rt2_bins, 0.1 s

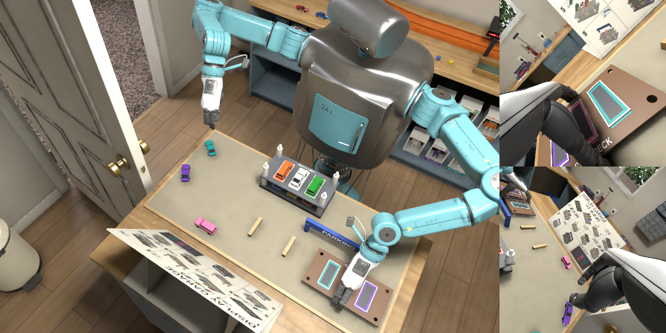R 472 -250 1111, 0 0 -100, 90 43 0, 10, tips 15 29 124, 15 65 125, 7 43 74. L 560 299 881, 0 0 -100, -100 -9 0, 96, tips 15 18 120, 21 -112 120, 4 -110 122. Base. Camera 1009 279 1910, -48 -35 -81, -62 79 2

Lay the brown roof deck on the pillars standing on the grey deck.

0 128 128 128 128 128 128 227 128 128 128 128 128 128 128 128 128 128 128 128 128 128 128 0 128 128 129 128 129 129 128 129 129 128 128 128
